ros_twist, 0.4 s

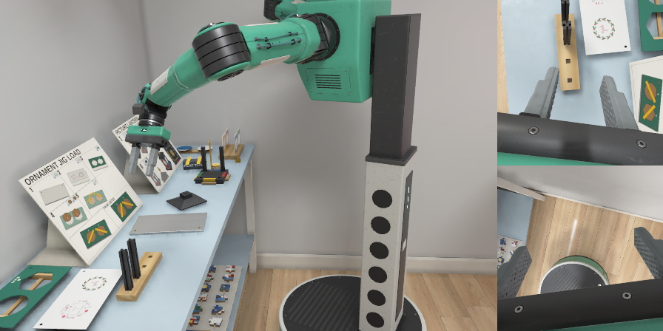R 229 -546 466, 30 -20 -93, -66 -75 -6, 110. L 370 645 270, -11 54 -84, 98 21 0, 44. Base. Camera -455 1359 637, 52 -78 -33, -84 -54 -5

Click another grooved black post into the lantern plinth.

right_twist: {linear: {x: 0.000, y: 0.000, z: 0.000}, angular: {x: 0.00, y: 0.00, z: 0.00}}
right_gripper: {position: 0.110}
left_twist: {linear: {x: -0.099, y: 0.203, z: -0.079}, angular: {x: -0.02, y: -0.02, z: 0.46}}
left_gripper: {position: 0.044}
cmd_vel: {linear: {x: 0.000, y: 0.000}, angular: {z: 0.000}}
